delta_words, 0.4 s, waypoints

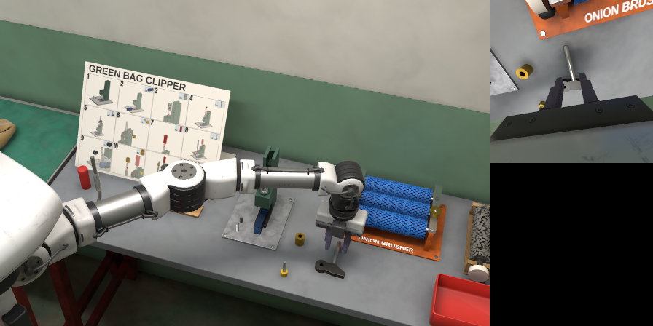R 231 1236 1019, -1 100 -2, 95 1 -31, 31. Base. Camera 1291, 0 69 73, 100 -1 0

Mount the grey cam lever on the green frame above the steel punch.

R right 1 down 43 away 1 tipright 1
